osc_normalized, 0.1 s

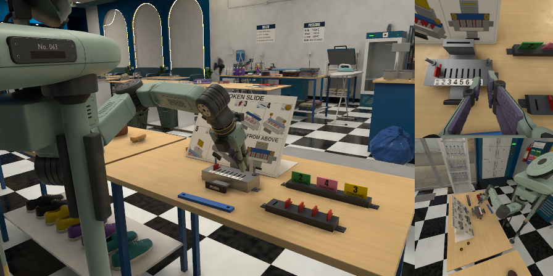R 513 -379 96, 50 -22 -84, -41 -91 0, 13. Base. Camera -380 -508 415, 94 24 -26, 24 -97 -3

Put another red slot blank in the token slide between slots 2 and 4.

[-0.096, -0.111, 0.002, 0.000, 0.000, 0.000, 0.78, 0.000, 0.000, 0.000]
